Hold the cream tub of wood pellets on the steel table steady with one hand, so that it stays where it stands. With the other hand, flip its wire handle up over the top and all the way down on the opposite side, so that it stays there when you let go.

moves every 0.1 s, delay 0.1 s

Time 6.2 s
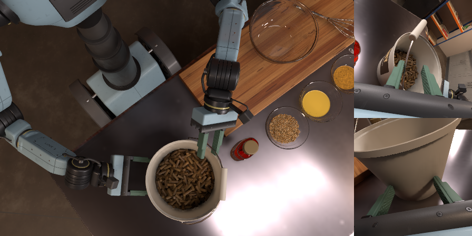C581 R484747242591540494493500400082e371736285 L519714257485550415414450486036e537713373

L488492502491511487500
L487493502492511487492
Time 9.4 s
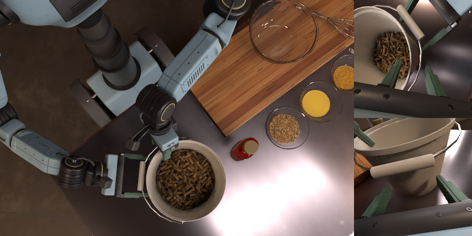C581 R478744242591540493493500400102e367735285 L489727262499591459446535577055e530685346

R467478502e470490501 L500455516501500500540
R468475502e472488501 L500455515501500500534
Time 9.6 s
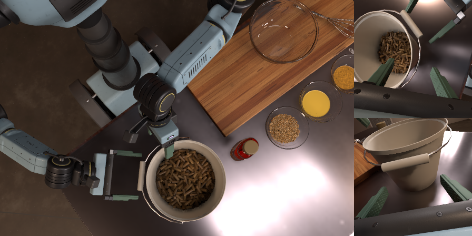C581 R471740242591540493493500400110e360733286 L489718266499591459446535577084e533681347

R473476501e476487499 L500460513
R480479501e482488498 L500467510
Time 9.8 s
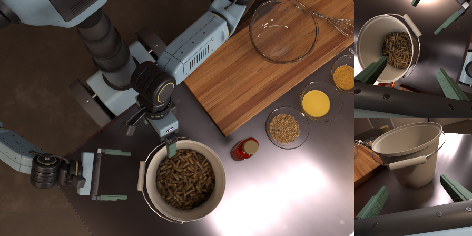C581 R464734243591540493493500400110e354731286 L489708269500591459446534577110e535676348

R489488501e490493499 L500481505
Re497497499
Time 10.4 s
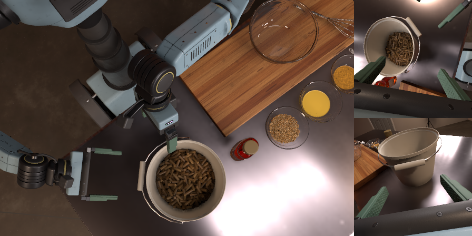C581 R460730243591540494493500400110e349727286 L489701271500591459446534577110e535671349

hold
hold
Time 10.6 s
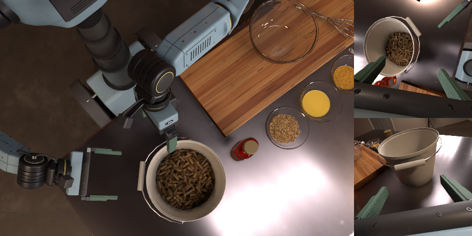C581 R460730243591540494493500400110e349727286 L489701271500591459446534577110e535671349

hold
hold
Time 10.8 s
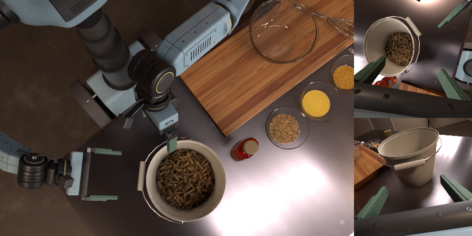C581 R460730243591540494493500400110e349727286 L489701271500591459446534577110e535671349

hold
hold
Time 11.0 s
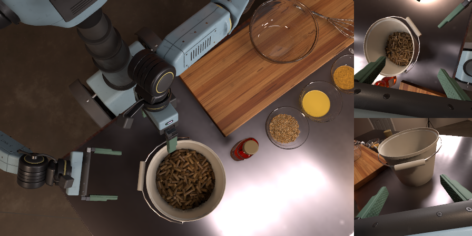C581 R460730243591540494493500400110e349727286 L489701271500591459446534577110e535671349

done
